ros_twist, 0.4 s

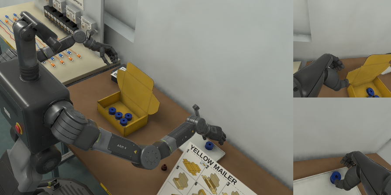R 689 -441 82, 30 8 -95, 74 -65 18, 54, tips 15 12 124, 21 82 125, 4 81 125, -12 81 122, -28 84 109. L 548 210 224, -1 -77 -64, -100 1 0, 36, tips 15 -21 125, 21 -72 125, 4 -72 125, -13 -73 122, -27 -74 109. Base. Camera -322 -838 1171, 57 49 -66, 73 -68 12

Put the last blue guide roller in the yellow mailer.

right_twist: {linear: {x: 0.005, y: 0.000, z: -0.104}, angular: {x: 0.00, y: 0.00, z: 0.00}}
right_gripper: {position: 0.055}
right_thumb: {thumb_x: 0.000, thumb_y: 0.000, thumb_z: 0.000}
right_index: {index_x: 0.000, index_y: 0.000, index_z: 0.000}
right_middle: {middle_x: 0.000, middle_y: 0.000, middle_z: 0.000}
right_ring: {ring_x: 0.000, ring_y: 0.000, ring_z: 0.000}
right_little: {little_x: 0.000, little_y: 0.000, little_z: 0.000}
left_twist: {linear: {x: 0.001, y: 0.000, z: 0.000}, angular: {x: 0.00, y: 0.00, z: 0.00}}
left_gripper: {position: 0.036}
left_thumb: {thumb_x: 0.000, thumb_y: 0.000, thumb_z: 0.000}
left_index: {index_x: 0.000, index_y: 0.000, index_z: 0.000}
left_middle: {middle_x: 0.000, middle_y: 0.000, middle_z: 0.000}
left_ring: {ring_x: 0.000, ring_y: 0.000, ring_z: 0.000}
left_little: {little_x: 0.000, little_y: 0.000, little_z: 0.000}
cmd_vel: {linear: {x: 0.000, y: 0.000}, angular: {z: 0.000}}
